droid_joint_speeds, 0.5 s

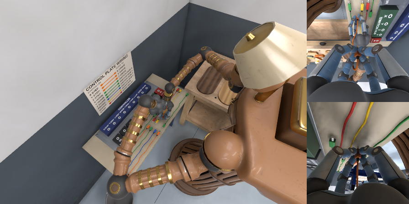R joints 52 75 -115 125 75 -53 -80, 471 -44 38, -8 46 -89, -88 39 28, 15, tips 0 -17 179, 18 0 180, 0 18 180, -19 0 179. L joints 50 78 -79 134 94 -77 -57, 476 20 303, -4 -50 -86, 76 55 -35, 9, tips 0 14 178, 15 1 178, 0 -14 178, -14 0 177. Torso joints 394. Base. Camera 230 510 1221, 28 -46 -84, -86 -50 -1

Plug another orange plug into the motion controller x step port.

[0.00, 0.00, 0.00, 0.00, 0.00, 0.00, 0.00, 1.00, 0.000, 0.054, -0.040, -0.076, 0.000, -0.063, 0.000, -0.078, -0.063, 0.077, -0.001, -0.062, 0.00, 0.00, 0.00, 0.00, 0.00, 0.00, 0.00, 1.00, 0.000, 0.000, 0.000, 0.000, 0.000, 0.000, 0.000, 0.000, 0.000, 0.000, 0.000, 0.000, 0.000, 0.000, 0.000, 0.000]
